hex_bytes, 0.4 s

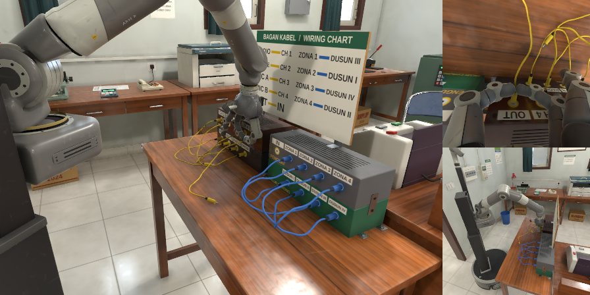R 85 368 998, -3 99 12, -53 -12 84, 0, tips 0 -14 158, 30 95 176, 0 9 160, -30 95 177. Base. Camera 494, 0 37 93, 100 0 0

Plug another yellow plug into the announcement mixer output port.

7837FC7F380475D7B1FFF8008277DE8008008008007C37D4800800800800800800
